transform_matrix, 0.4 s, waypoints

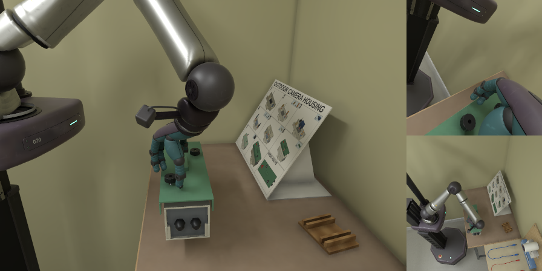R 413 25 165, -3 3 -100, -73 68 5, 65, tips 15 7 124, 24 87 126, 6 86 125, -10 41 64, -22 40 57. Base. Camera 586 -491 455, -18 92 -35, 98 19 0
matrix: -0.680 -0.732 -0.032 0.413 -0.733 0.680 0.033 0.025 -0.002 0.046 -0.999 0.165; gripper: 0.065; thumb: 0.015 0.007 0.124; index: 0.024 0.087 0.126; middle: 0.006 0.086 0.125; ring: -0.010 0.041 0.064; little: -0.022 0.040 0.057
base: 0.000 0.000 0.000

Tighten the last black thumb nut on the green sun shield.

matrix: -0.680 -0.731 -0.059 0.408 -0.733 0.678 0.055 0.028 0.000 0.081 -0.997 0.167; thumb: 0.015 0.006 0.124; middle: 0.006 0.086 0.126; ring: -0.010 0.040 0.066; little: -0.022 0.040 0.059
